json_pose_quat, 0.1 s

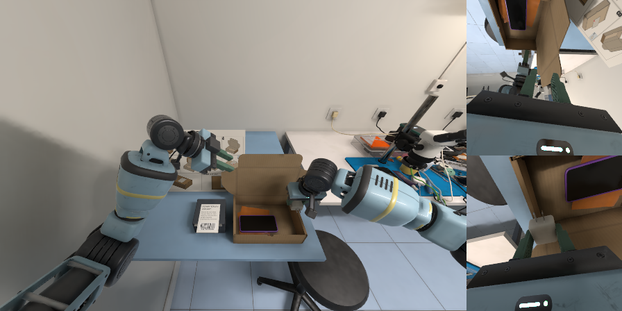R 530 -239 862, 25 1 -97, 0 100 1, 43. L 537 14 1054, 26 -68 -69, 95 8 28, 30. Base. Camera 172 0 1379, 78 0 -63, 0 -100 0
{"right": {"position": [0.530, -0.239, 0.862], "rotation": [0.125, 0.002, 0.992, 0.006], "gripper": 0.043}, "left": {"position": [0.537, 0.014, 1.054], "rotation": [0.365, 0.659, 0.639, -0.153], "gripper": 0.030}, "base": [0.000, 0.000, 0.000]}

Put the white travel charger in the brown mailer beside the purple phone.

{"right": {"position": [0.537, -0.207, 0.845], "rotation": [0.129, 0.002, 0.992, 0.005], "gripper": 0.033}, "left": {"position": [0.564, 0.037, 1.037], "rotation": [0.326, 0.667, 0.649, -0.166]}}
